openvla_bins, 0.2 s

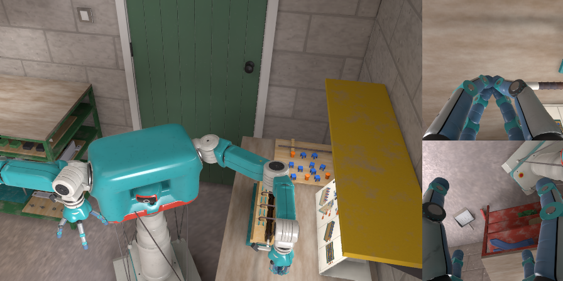R -415 285 1236, -1 78 62, 93 -21 29, 126, tips 0 -73 123, 72 0 123, 0 72 123, -72 0 123. L 228 441 1305, -1 78 63, -57 -52 63, 1, tips 0 7 125, 7 0 125, 0 -8 124, -7 0 125. Base. Camera 1287, 1 -78 -62

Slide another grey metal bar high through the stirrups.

128 128 128 128 128 128 255 128 128 128 128 128 128 128 128 128 128 128 128 132 114 145 128 128 128 0 128 123 125 122 128 124 128 134 124 133 128 124 128 128 128
